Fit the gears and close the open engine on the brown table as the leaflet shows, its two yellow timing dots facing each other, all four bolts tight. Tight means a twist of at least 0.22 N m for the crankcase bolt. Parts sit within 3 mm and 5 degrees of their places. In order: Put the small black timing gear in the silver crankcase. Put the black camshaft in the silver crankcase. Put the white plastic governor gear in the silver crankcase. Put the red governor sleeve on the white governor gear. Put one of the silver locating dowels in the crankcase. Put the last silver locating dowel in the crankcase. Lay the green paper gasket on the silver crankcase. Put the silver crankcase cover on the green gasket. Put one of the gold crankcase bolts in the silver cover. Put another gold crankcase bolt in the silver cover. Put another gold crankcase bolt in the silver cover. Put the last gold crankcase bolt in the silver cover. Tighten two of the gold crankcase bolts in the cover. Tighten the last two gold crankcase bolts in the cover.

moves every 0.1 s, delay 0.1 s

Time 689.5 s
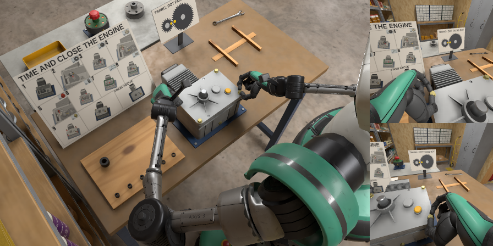C560 R552729415443582495492500600001t518535606i521558608m507544568r490541560l479540555e668699393 L496730409546582534560500420001t517465606i519442608m506456563r490459557l479460552e489677289

R500502497500531500500 L501502503500532500500r500499499l500499499
R499502498500533499500t501512494i500487492m500500499l500501499e457521472 L502501503500534500500
R499502497500534499500 L502501503500536500500
R499502498500534499500t501514492i503487491m500500499r500500499 L502501503500537500500
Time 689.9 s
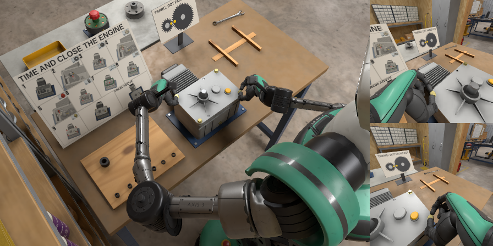C560 R552729415446582520534500594002t518534607i519557608m507544567r490542559l478540554e653709381 L496730409556582512521500402002t517465606i519442608m506455563r490458556l478458551e489676299

R499502498500533500500 L502502503500536500500
R498502498500530500500t501511494i502490494e456505483 L503501502500532500500t502487493i503514491r500499500
R499502499500519500500t500503499i501497499 L503501501499520500500t500496498i500504498r500499500
Rt500499500i500501500r500500501 L502501500499509500500t500501500i501499500r500501500
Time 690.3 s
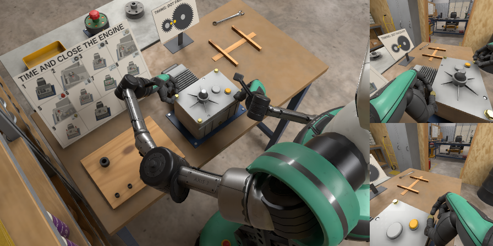C560 R553729415460582542572500569002t519534607i518557608m507544566r490542558l478541553e635713371 L496730409555582485473501404002t518465606i518442608m506455563r490458556l478458551e495674320

Rt500498500i500501500 Lt500501500i500498500r500501500
Rt500497500i499503500 Lt500502500i500497500
Rt499497500i499503500 Lt500503500i500497500
R499500500t499494500i499507500m500500502r500500501l500499501 Lt500507501i500493500m500501502r500500502l500501501
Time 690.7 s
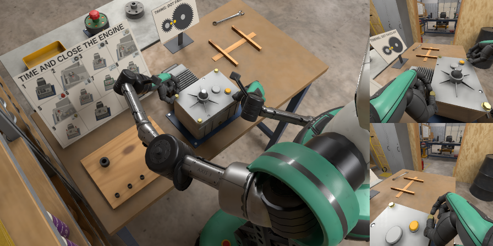C560 R553730415463582544576500565005t519532606i518559608m507544566r490542559l478541553e633713370 L496730409554582480465500406004t517467606i518440608m506455563r490458556l478458551e497673325

Rt499497500m500500505r500500502l500499504 Lt500505501i499495500m500501506r500501502l501503503
Rm499500506r500500503 Lt500502500m500502507r500501506l501502505
Rt500501500m499500505r500500503l501499504 Lm500501507r500501504
R500499500500497500500m500500503 L500500499500497500500m500500505l500500502
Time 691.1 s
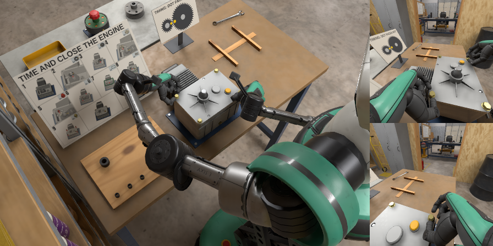C560 R552730415463582544576500565012t518527606i517565608m507544570r490542561l478540556e633713370 L497730409554582480465500406012t517473607i518434608m506457568r491459559l479461554e497673325

R501500501500487500500m500500502r500500502 L500500499500485500500m500499504r500500502l500500503
R502500501499475500500l500500501 L500500498500473500500e480510448
R502499501499468500500r500499501 L500499497500466500500r500500502l500500503
R502499501500466500500r500499501e548489525 L501499496500464500500r500500502
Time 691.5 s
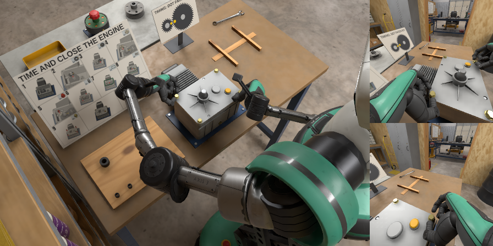C560 R552730415456582537564500577012t518528606i517566608m506544574r490542564l479539559e639713373 L496731409556582490483500401012t517472606i517434608m506457574r491460563l479461557e493675314

R502500501500466500500 L501500497500464500500
R502500502500467500500r500499501 L501500497501464500500r499500502
R501499502499469501500e540477529 L502500498501467500500e495496470
R500499503499470501500 L503499498501469499500r500500501
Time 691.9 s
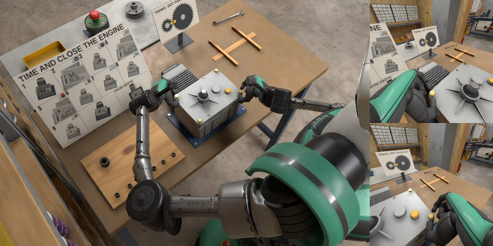C560 R552730415445582513523500597012t518528606i517566608m506544574r490541565l478539559e657707383 L496731409553583518533499405012t517472606i517434608m506457574r490460565l478461559e488674295

R500499503500471501500 L503499499500469499500
R500499503500470500500 L501499499500468500500
R500499502499469500500 L501500499500466500500
R499499502499467500500e518461537 L500500500500464500500
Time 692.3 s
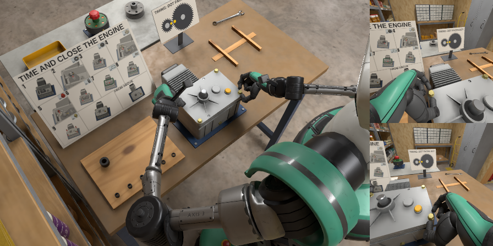C560 R552730414444582489481500598012t518528606i517566608m506544574r490540566l478539559e669697396 L497730409542582539569499427012t517472606i517434608m506457574r490460566l478461559e490678288

R499499503499466501500 L501500500500463501500
R499499504499466501500 L500500500500463501500
R499499504499466501500 L501501499500463501500
R499498504500467500500 L501501499500463500500
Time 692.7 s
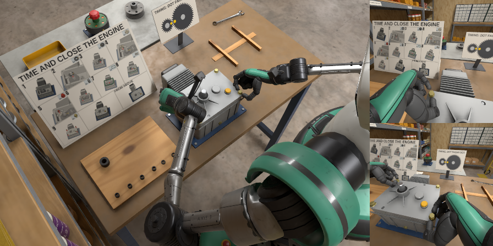C560 R552730413457582462434501575012t518528606i517566608m506544574r490540566l478539559e673678413 L496730409515582556597500475012t517472606i517434608m506457574r490460566l478461559e502693292

R498498504500471501500t500504500i501496500 L502501499500468500500t500496500i500505499
R498498503500483501500t500505500i501495500 L501501499499480500500t500495500
Ri501495500 L500502499i501505500
Ri500495500 Li501505500
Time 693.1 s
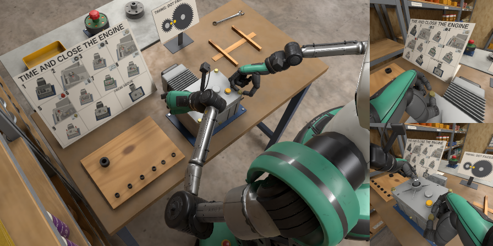C560 R552729414471582451414500550006t518532606i518562608m506544574r490540566l478539559e670673418 L496730409494581558599500510006t517468606i518438608m506457574r490460566l478461559e509698300

Ri500495500 Lt500499500i501505500
Rt499502500i500495500 Lt500498500i500505500
Rt500503500i500500499 Lt500497500i499500500
R501500500t500500499i500498499 Lt501497498i501505497
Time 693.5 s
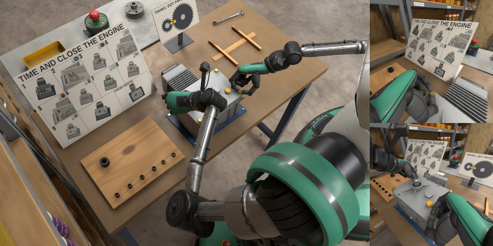C560 R551729414471582451414500550002t518534607i518558608m506544574r490540566l478539559e670673418 L496730408494582557599500511002t517467607i518442609m506457574r490460566l478461559e509698300

Rt501507496i502492496m500500499r500500499l501500499 Lt501490494i502512493m500500497r500500497l501500498
Rt501513492i503485491m500500497r500500497l501500497 Lt502484490i504518488
R501501500500503500500t502517490i504481488 L500500500500504500500t502483490i504518487m500500497r500500497l501499497
R502501498500514499500t501515492i502484490m500500497r500500497l501500497 L500500501500516500500t503482490i505519487m500500497r500500497
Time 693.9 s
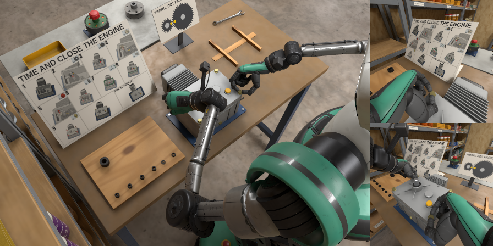C560 R552729414471582451414500550001t518534606i519558608m506544572r490540564l479539558e670673418 L496730409494582557599500511001t517466606i518442608m506457572r490460564l479461558e509698300

R502501497500525499500t501511494i502487492m500500497r500500497e512518480 L499500501500528500500m500500497r500500497l500500498e476483476
R502502497500532500500t500512493i502486491m500500497l500500498 L498500502500535500500m500500497r500500497l500500498
R502502497500534500500t501514492i502484490m500500497r500500497l500500498 L499500502500536500500m500500497r500500497l500500498
R502502497500535500500t501516491i503482489m500500497l500500498 L499501502500536500500
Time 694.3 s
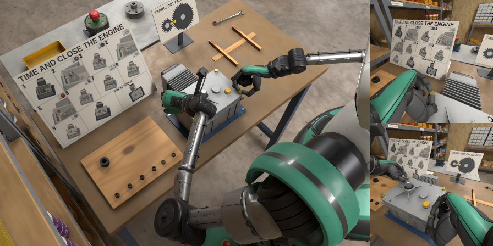C560 R552729414459582461431500573001t518535606i519558608m506544568r490540561l479539555e673679412 L496730409512582556598500478001t517465606i518442608m506456568r490460560l479460555e501692292

R501502497500535500500t502517490i503480487m500500497r500501497l500501498 L500501503500536500500m500500497r500499498l500499498
R501503497500534501500m500500497l500501498 L500501502500535500500
R501503497500533500500t502518489 L501501502500534499500
R501503497500531500500i504481487m500501498r500501499l500501499 L501502502499532500500m500499498r499499499l500499499
